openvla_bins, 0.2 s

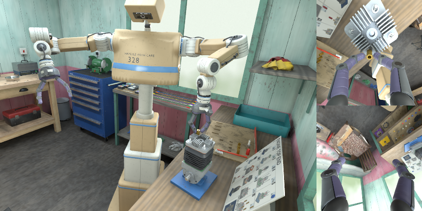R -492 -38 871, 25 97 1, 95 -25 18, 120, tips 0 -68 146, 0 68 147. L 195 119 881, -6 93 36, -97 3 -24, 21, tips 0 19 146, 0 -18 146. Base. Camera 1519, 6 -93 -36

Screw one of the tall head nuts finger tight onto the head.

128 128 128 128 128 128 242 128 128 128 128 128 128 129 128 128 133 51 98 43 128 128 128 128 128 128 128 128 128
